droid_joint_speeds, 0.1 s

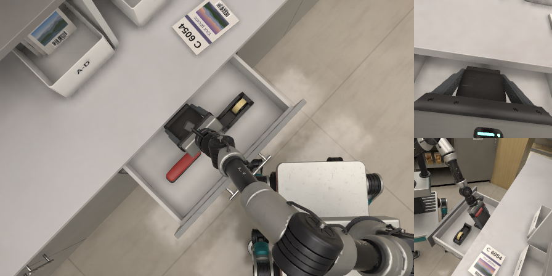R joints -80 49 -29 104 -40 -11 -116, 408 537 836, 46 45 -76, 71 -71 0, 107. Torso joints 162. Camera 215 457 1917, 12 0 -99, -2 -100 0

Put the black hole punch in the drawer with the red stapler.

[-0.09, 0.19, -0.09, -0.03, 0.13, -0.12, 0.01, 0.24, 0.000]
